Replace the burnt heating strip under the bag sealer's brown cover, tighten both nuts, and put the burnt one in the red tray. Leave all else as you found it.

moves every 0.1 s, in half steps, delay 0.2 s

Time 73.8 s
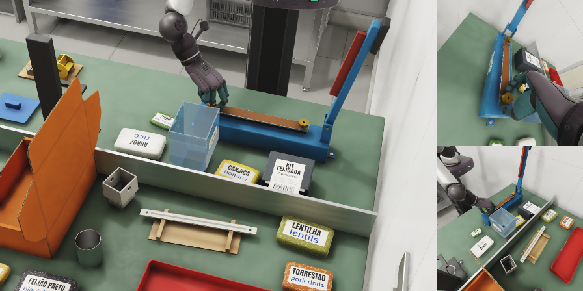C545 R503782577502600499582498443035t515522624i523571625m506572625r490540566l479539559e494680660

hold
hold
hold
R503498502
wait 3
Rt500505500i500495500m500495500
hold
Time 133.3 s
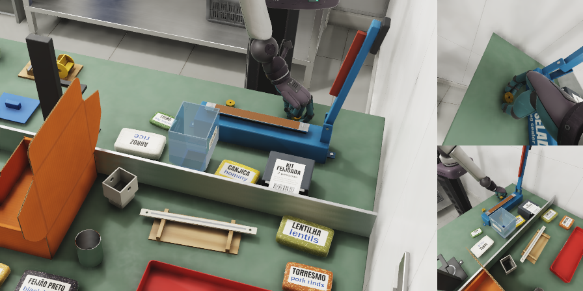C545 R566804589502600499587498450035t515521625i524571625m506572625r490542557l478541551e512679641

Rm501501500r500500504l500499505
Rr500500504
R502490501499502502500l501500504
R501474503497504501500r500500502l501500502
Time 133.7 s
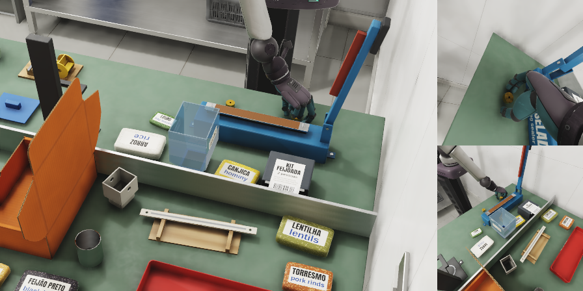C545 R566804589502600499587498450044t515517624i524576625m506576625r490540563l478539557e512679641

R501456503494512501500t500501500
R501444503489522498500
R499436504485534497500
R499428504483540496500
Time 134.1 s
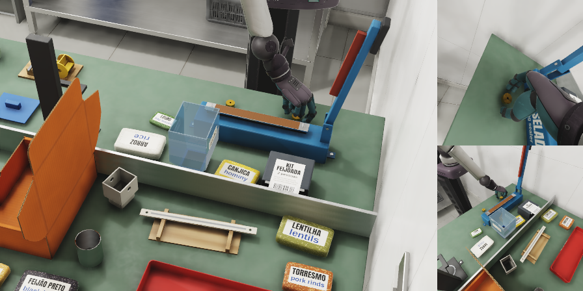C545 R566800589501600497585497447044t515517624i524576625m507576625r490540566l479539560e511676644

R498424506482544495500
R498420503482546495500e401544590
R493420500483548493500e406554586
R484420494486550493500e424548577
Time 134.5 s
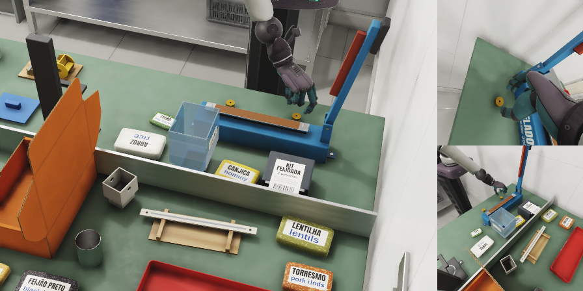C545 R566790589502599489573491432044t515517624i524576625m507576625r490540566l479539560e498678657

R473426487488550492500e446536562
R460436478491550492500e463524548
R449452468494550494500e474518531
R439470461499550494500e483516518
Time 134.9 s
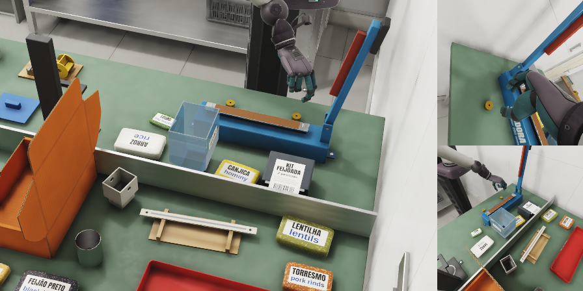C545 R563778588502598481552483417044t515517624i524576625m507576625r490540566l479539560e488684667

R435484456502550494500
R434492455506550494500
R433494453509550494500
R435496454513548495500e515486481
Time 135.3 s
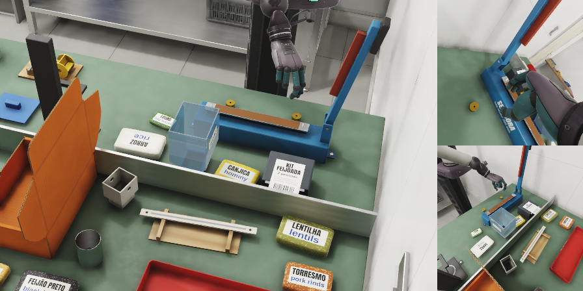C545 R554774582500598480528481406044t515517624i524576625m507576625r490540566l479539560e486686669

R435498454516548494500
R436498455518548495500
R437502458518546495500
R441506458519544496500
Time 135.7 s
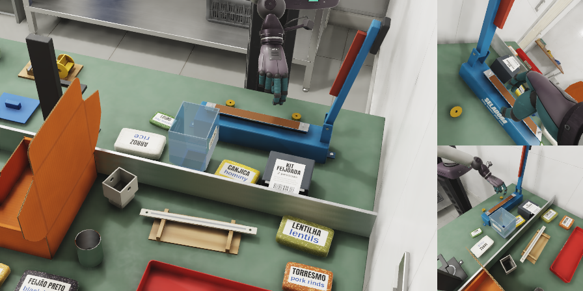C545 R544773575499599487503487401044t515517624i524576625m507576625r490540566l479539560e489684666

R452514468517538497500
R470522477514530497500e511514466
R483524489508520498500
hold
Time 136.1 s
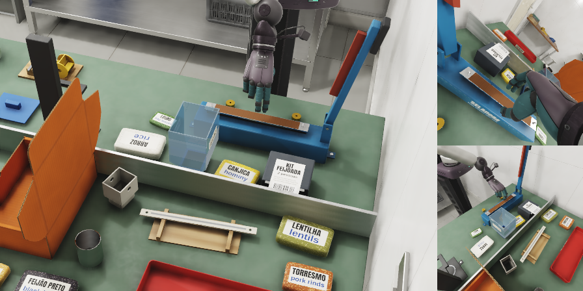C545 R536775569500600497481497402044t515517624i524576625m507576625r490540566l479539560e492683661

hold
hold
hold
hold
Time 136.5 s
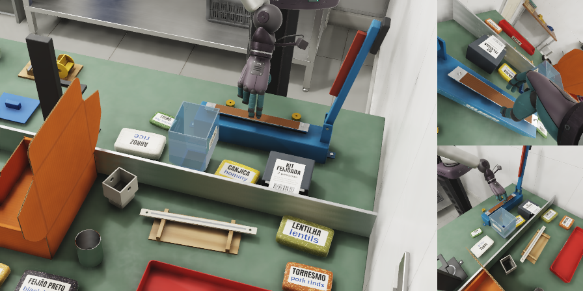C545 R534777568500600500474500403044t515517624i524576625m507576625r490540566l479539560e492685659

R502516501
R502532501
R502544501
R499544502
R499532502
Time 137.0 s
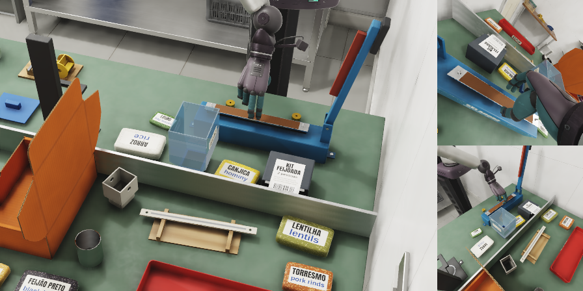C545 R534780568500600500474500403044t515517624i524576625m507576625r490540566l479539560e492687658

hold
hold
hold
hold
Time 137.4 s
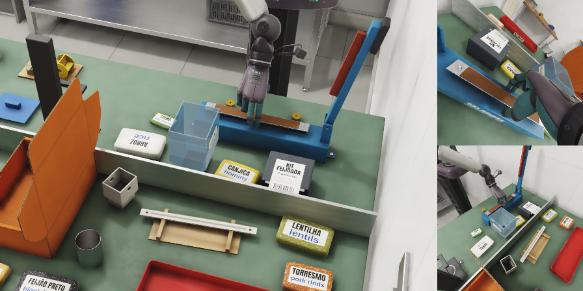C545 R534785568500600500474500403044t515517624i524576625m507576625r490540566l479539560e491689656

Rt500505500i500496500m500496500
hold
Rt500505500i500496500m500496500
Rt500504500i500496501m500496501
Rt500504500m500496501
